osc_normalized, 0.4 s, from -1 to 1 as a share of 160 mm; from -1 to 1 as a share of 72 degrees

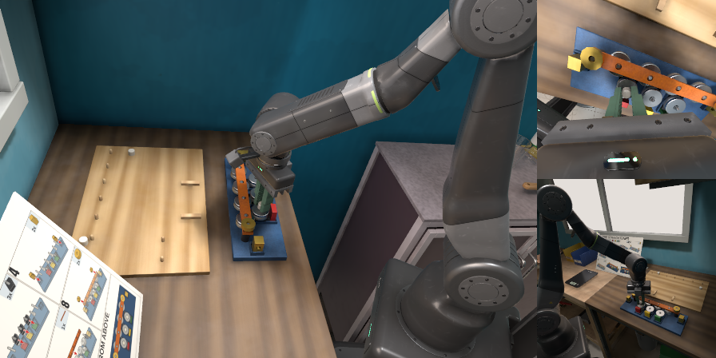R 481 -49 916, 0 0 -100, 82 -57 0, 15. Base. Camera 335 555 1509, 18 -75 -64, -92 -36 17

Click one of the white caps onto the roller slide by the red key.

[-0.001, -0.001, -0.039, 0.000, 0.000, 0.000, 1.00, 0.000, 0.000, 0.000]
